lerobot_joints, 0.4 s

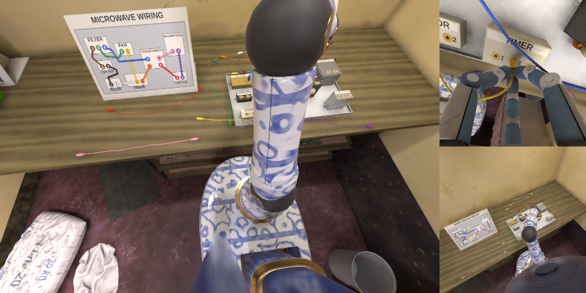R joints -30 21 -66 113 19 64 57, 388 -160 938, -9 1 -100, -20 -98 1, 5, tips 0 -11 146, 8 5 147, -9 5 146. Torso joints 454. Base. Head -7 66. Camera -1 144 1455, 41 -5 -91, -12 -99 0
{"j1.pos": -30.2, "j2.pos": 21.2, "j3.pos": -65.8, "j4.pos": 113.2, "j5.pos": 18.8, "j6.pos": 63.8, "j7.pos": 57.2, "grip.pos": 3, "thumb_x.pos": 0.0, "thumb_y.pos": -11.0, "thumb_z.pos": 146.4, "index_x.pos": 8.5, "index_y.pos": 4.8, "index_z.pos": 146.8, "middle_x.pos": -8.9, "middle_y.pos": 4.8, "middle_z.pos": 146.4, "t1.pos": 453.8, "forward.pos": 0.0, "left.pos": 0.0, "turn_left.pos": 0.0, "pan.pos": -6.9, "tilt.pos": 65.9}

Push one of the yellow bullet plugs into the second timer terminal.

{"j1.pos": -30.3, "j2.pos": 21.1, "j3.pos": -65.9, "j4.pos": 113.0, "j5.pos": 18.6, "j6.pos": 64.1, "j7.pos": 57.4, "grip.pos": 0, "thumb_x.pos": 0.0, "thumb_y.pos": -7.6, "thumb_z.pos": 146.1, "index_x.pos": 7.6, "index_y.pos": 4.1, "index_z.pos": 146.6, "middle_x.pos": -3.7, "middle_y.pos": 2.4, "middle_z.pos": 146.6, "t1.pos": 453.8, "forward.pos": 0.0, "left.pos": 0.1, "turn_left.pos": 0.0, "pan.pos": -6.9, "tilt.pos": 65.8}
